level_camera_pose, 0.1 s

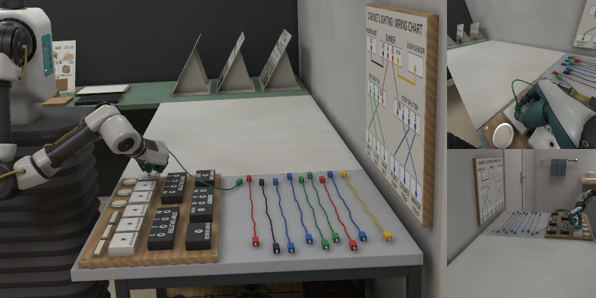R -230 480 1688, -25 75 61, 90 -5 44, 1, tips 15 36 124, 15 59 126, 6 44 65, -10 43 58, -22 41 53. Base. Camera 1363, -1 25 97, 100 6 0
R442620672475575561590495544001t500500500i500500500m500500500r500500500l500500500 B500500500

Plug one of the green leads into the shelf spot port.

R443621672475575561590495544000t500509497i501490498
